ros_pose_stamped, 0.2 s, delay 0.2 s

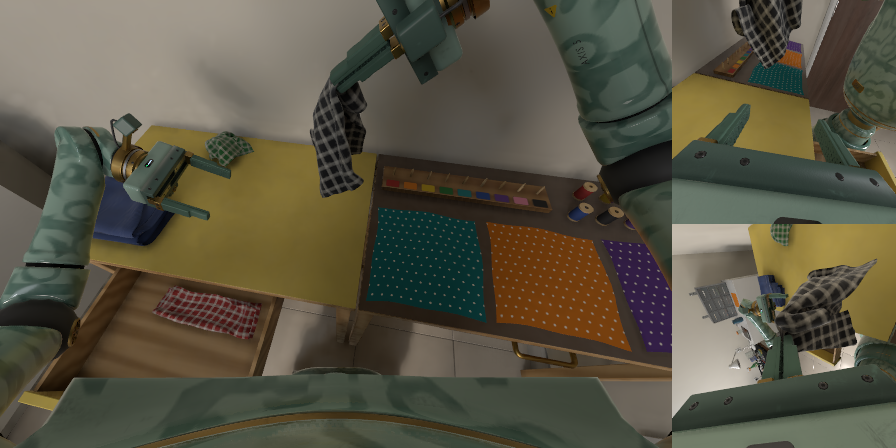R 473 -9 1139, 3 77 -64, -2 -64 -77, 2. L 459 230 936, -16 -93 -34, -99 17 0, 90. Base. Head 0 58. Camera 157 0 1305, 53 0 -85, 0 -100 0
right_pose: {position: {x: 0.4735, y: -0.0089, z: 1.1394}, orientation: {x: -0.905, y: 0.018, z: -0.010, w: 0.424}}
right_gripper: {position: 0.0021}
left_pose: {position: {x: 0.4588, y: 0.2299, z: 0.9358}, orientation: {x: 0.527, y: -0.628, z: 0.371, w: 0.437}}
left_gripper: {position: 0.0902}
base: {forward: 0.0000, left: 0.0000, turn_left: 0.000}
head: {pan: -0.001, tilt: 1.011}

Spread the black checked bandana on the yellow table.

right_gripper: {position: 0.0000}
left_pose: {position: {x: 0.4587, y: 0.2300, z: 0.9360}, orientation: {x: 0.527, y: -0.628, z: 0.370, w: 0.436}}
